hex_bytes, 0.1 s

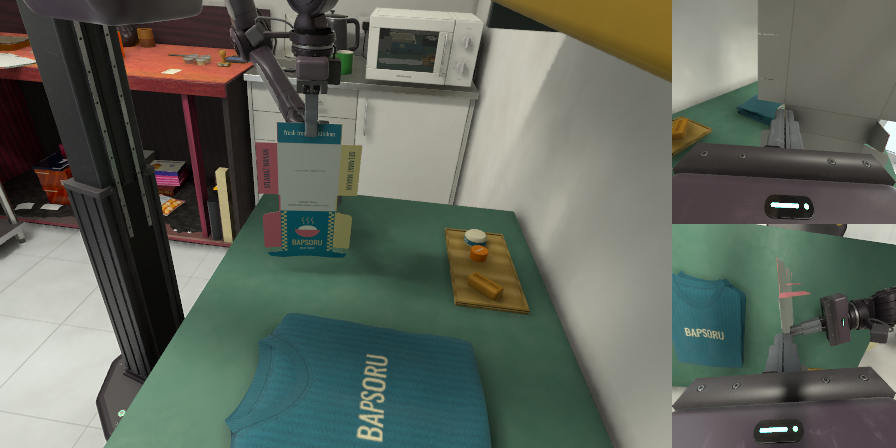R -32 245 688, 0 100 0, -5 0 100, 0. L 14 395 716, 26 7 -96, -96 1 -26, 0. Base. Camera 568, 2 53 84, 100 -4 0

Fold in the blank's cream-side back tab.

8047FA80480080C79FFFE80E7FE7DF802702818FFF800800800
